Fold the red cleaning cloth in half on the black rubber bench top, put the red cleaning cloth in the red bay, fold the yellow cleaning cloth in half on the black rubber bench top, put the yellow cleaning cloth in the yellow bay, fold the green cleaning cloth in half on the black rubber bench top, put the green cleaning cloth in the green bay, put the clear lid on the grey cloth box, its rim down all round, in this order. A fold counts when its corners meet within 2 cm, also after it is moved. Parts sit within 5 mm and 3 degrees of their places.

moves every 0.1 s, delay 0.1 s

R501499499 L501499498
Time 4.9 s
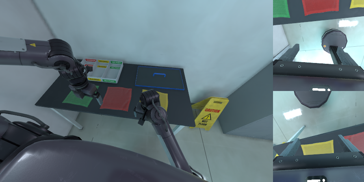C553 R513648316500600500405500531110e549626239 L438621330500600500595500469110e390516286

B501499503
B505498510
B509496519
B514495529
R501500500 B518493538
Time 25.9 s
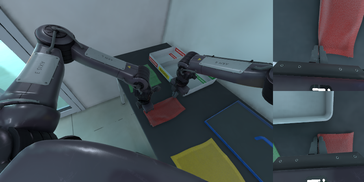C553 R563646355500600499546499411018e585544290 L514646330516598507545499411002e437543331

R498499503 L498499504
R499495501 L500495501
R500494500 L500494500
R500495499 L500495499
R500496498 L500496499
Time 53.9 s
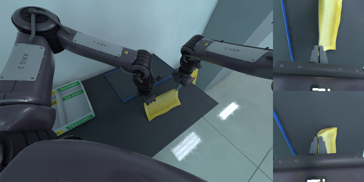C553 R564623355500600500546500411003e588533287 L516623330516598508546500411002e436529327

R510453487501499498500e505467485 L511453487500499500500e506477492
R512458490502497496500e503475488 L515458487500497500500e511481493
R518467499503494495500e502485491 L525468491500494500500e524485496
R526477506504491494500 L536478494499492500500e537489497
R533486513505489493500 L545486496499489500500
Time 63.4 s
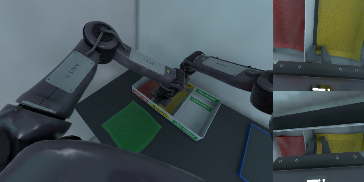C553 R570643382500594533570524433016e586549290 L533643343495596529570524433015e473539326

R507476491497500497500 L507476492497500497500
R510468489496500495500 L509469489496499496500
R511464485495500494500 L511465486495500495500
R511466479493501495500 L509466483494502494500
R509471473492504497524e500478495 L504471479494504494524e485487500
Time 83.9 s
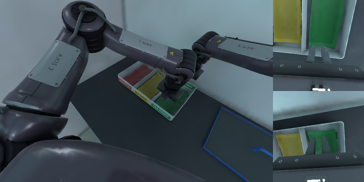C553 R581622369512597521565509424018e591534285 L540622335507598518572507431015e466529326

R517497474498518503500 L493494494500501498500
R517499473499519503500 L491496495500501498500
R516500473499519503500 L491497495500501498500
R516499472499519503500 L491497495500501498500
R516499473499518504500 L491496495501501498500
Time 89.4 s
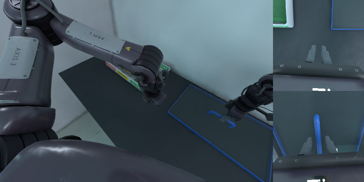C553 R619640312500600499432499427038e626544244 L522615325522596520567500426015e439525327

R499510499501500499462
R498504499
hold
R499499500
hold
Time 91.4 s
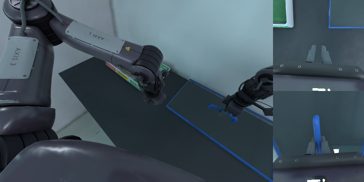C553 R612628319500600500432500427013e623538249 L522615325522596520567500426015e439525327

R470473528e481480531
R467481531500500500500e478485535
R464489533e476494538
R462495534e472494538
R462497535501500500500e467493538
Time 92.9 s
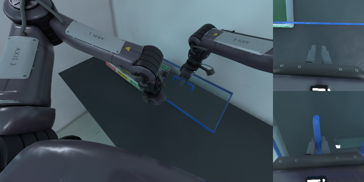C553 R570620360500600500430500428013e585533288 L523615325522596520567500426015e440525326

hold
hold
hold
R500499497
hold
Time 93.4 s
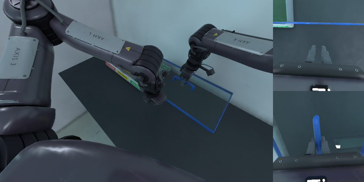C553 R571620359500600500431500428013e586533288 L523615325522596520567500426015e440525326

hold
hold
B501502500
B504508500
B508517499
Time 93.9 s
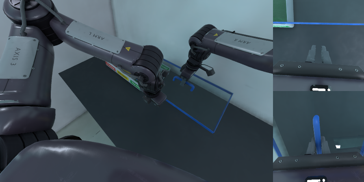C553 R570620360500600500431500428013e585534289 L522615325522596520567500426015e439525327

B512526499
B516534500
B520541500
B523547499
B526552498
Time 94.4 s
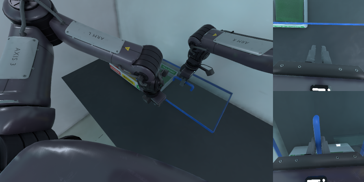C553 R570620360500600500431500428013e585534288 L522615325522596520567500426015e439525327

B527555499
B528558499
B529560499
B530560499
B529559499
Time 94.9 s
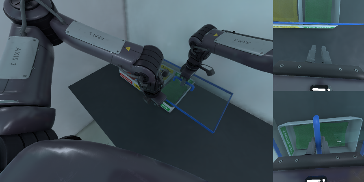C553 R571620359500600500431500428013e586534288 L523615325522596520567500426015e440525326

B528557499
B526554499
B523549499
B520543499
B517536499
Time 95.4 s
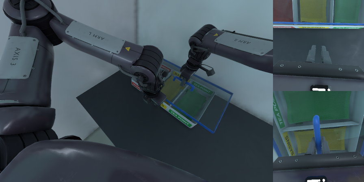C553 R571620359501600499431500428013e587533287 L523615324522596520567500426015e440525326

B514528499
B510520499
B506512500
hold
hold
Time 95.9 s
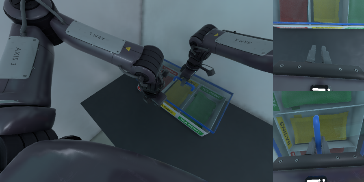C553 R571620359500600499431500428013e587533287 L523615324522596520567500426015e441525325

hold
hold
hold
R498501500
R497503499
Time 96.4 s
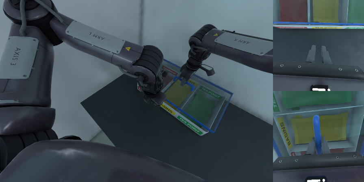C553 R570621359500600500430500428013e586534288 L523615325522596520567500426015e440525326

R497507497
R496509497
R497508498500499500500
R497505499
hold
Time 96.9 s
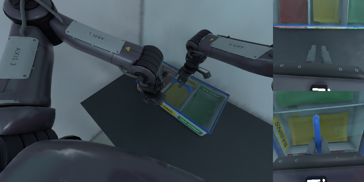C553 R569626359500600499431500427013e585536289 L523615325522596520567500426015e439525326

hold
hold
hold
hold
R500499498
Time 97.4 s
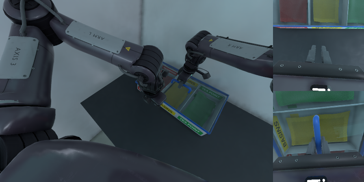C553 R569626359500600499431500427013e585536289 L523615325522596520567500426015e440525326

R501500497501500500500
R501501496
R501502497
R500503498
R500503498
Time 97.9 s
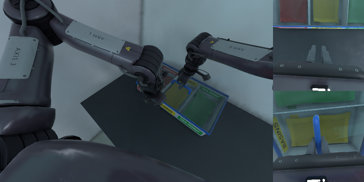C553 R569628359500600500431500427013e587537288 L523615325522596520567500426015e439525326

R499503498
R499503498
R500503499
R500502499
R499501498
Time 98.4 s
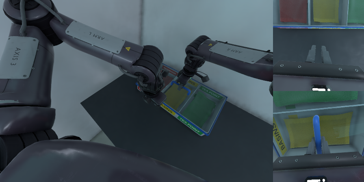C553 R569631359500600500431500427013e587539289 L523615325522596520567500426015e440525326

R499500498
hold
hold
R500498499
hold
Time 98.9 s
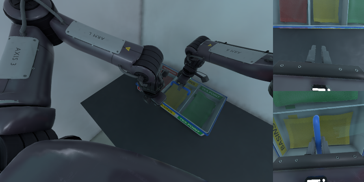C553 R569631359500600500431500427013e587539289 L523615325522596520567500426015e440525326

hold
hold
R499499498500500500527
hold
R500500497
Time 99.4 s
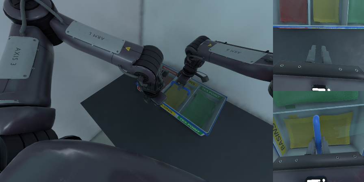C553 R569631359500600500431500427013e587539289 L523615325522596520567500426015e440525326

hold
hold
hold
hold
hold
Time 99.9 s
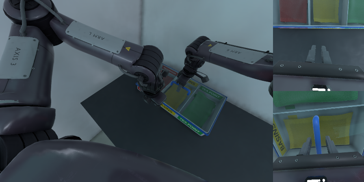C553 R569631359500600500431500427040e587539289 L523615325522596520567500426015e440525326

R500498498
R500496498
R499493499
R499484499
R500474498
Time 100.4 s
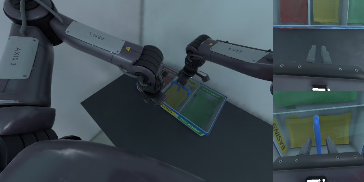C553 R569627359500600500431500427040e587537288 L523615325522596520567500426015e440525326

R502465496e496478496
R504460494e496473493
R507458491e499474491
R511460488e501473488
R511467489e500478489
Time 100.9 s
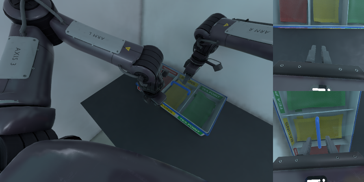C553 R573606356500600500431501427040e588523282 L523615325522596520567500426015e440525327

R508476491e498485493
R504487494e497492497
hold
hold
hold
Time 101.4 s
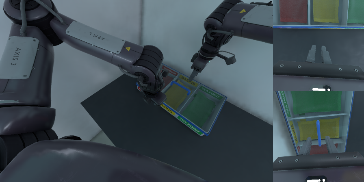C553 R575600354500600500431500427040e589518280 L523615325522596520567500426015e440525327

hold
hold
hold
hold
hold
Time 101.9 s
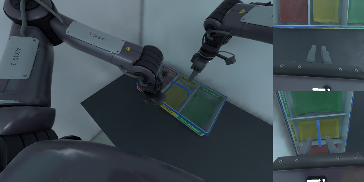C553 R575600354500600500431500427040e588518280 L523615325522596520567500426015e440525327

hold
hold
hold
hold
hold
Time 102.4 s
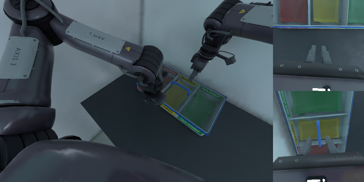C553 R575600354500600500431500427040e588518280 L523615325522596520567500426015e440525327

hold
hold
hold
hold
hold
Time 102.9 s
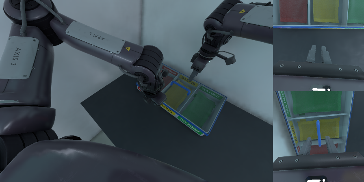C553 R575600354500600500431500427040e588518280 L523615325522596520567500426015e440525327

done
